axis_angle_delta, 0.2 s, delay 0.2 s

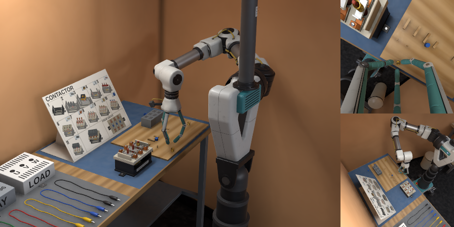R 385 -129 886, 0 1 -100, 14 -99 -1, 26, tips 0 -19 199, 17 10 199, -17 10 199. Base. Camera -693 1412 1886, 52 -74 -42, -81 -58 2

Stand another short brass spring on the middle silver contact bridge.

position: -0.5 -1.1 -2.5; rotation: -0.49 0.52 -0.70 0.5; thumb: 0.0 0.0 0.0; index: 0.0 -0.1 0.0; middle: 0.0 0.0 0.0
base: 0.0 0.0 0.0
